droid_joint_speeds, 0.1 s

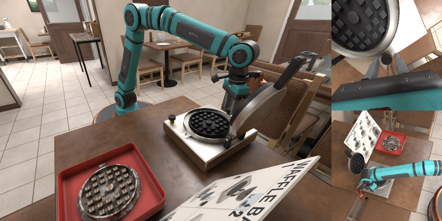R joints -20 20 86 0 74 -48, 800 268 850, 0 -1 -100, -93 37 0, 42. Camera 1152 -236 1200, -74 40 -54, 49 87 -2

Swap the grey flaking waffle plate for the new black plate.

[0.03, -0.05, -0.08, 0.00, 0.14, 0.32, 0.62]
